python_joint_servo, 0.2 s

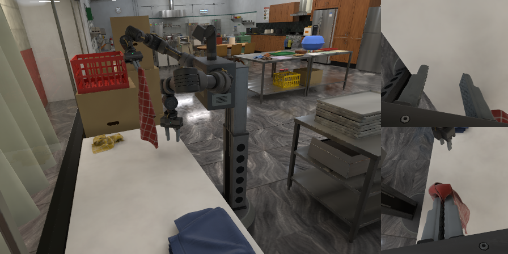R joints 122 24 -93 83 -63 59 62, 499 -46 1360, -27 63 -73, 92 40 0, 3. L joints 114 51 -118 141 -73 2 54, 365 320 1042, 0 0 -100, 84 -54 0, 46. Torso joints 819. Base. Camera 475 1471 1604, -16 -90 -40, -98 20 -5
right.servo_j([2.131, 0.419, -1.617, 1.444, -1.098, 1.031, 1.074])
right.gripper.move(0.003)
left.servo_j([1.984, 0.896, -2.059, 2.456, -1.276, 0.036, 0.934])
left.gripper.move(0.046)
torso.move(0.819)
base.move(0.000, 0.000, 0.000)

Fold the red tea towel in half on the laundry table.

right.servo_j([2.120, 0.408, -1.593, 1.419, -1.089, 1.040, 1.097])
right.gripper.move(0.005)
left.servo_j([1.984, 0.908, -2.060, 2.452, -1.280, 0.036, 0.931])
